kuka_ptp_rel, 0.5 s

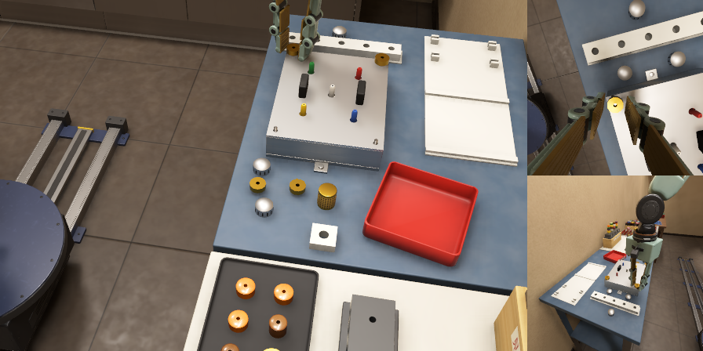R joints -13 51 99 0 30 125, 816 176 76, 0 0 -100, 92 -39 0, 38. Torso joints 227. Camera 916 -806 782, -10 66 -74, 99 17 1

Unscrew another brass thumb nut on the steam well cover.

PTP_REL {A1 -0.01, A2 0.01, A3 -0.03, A4 -0.04, A5 0.04, A6 0.09}
GRIP(15.5)
